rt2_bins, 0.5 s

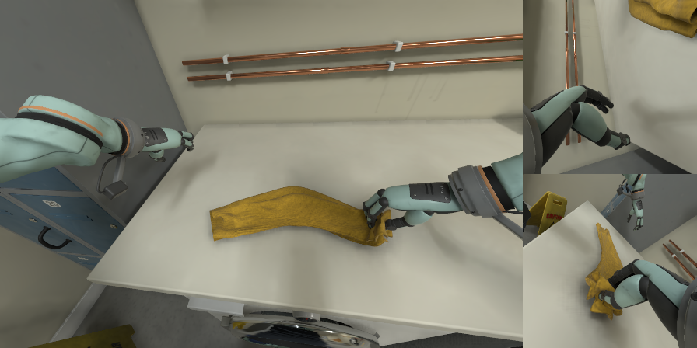R 465 -117 35, 5 14 -99, 24 96 15, 0, tips 15 35 104, 17 49 105, 5 46 104. L 530 326 104, 48 44 -76, -73 68 -7, 52, tips 13 -7 105, 18 -72 106, 3 -71 105. Base. Head 15 24. Camera 254 24 330, 70 23 -67, 24 -97 -8

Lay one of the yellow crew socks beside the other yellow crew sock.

0 135 109 127 129 130 133 255 128 128 128 128 128 128 128 128 128 128 128 128 128 128 128 89 128 128 128 128 128 128 128 128 128 128 128 128 128 128
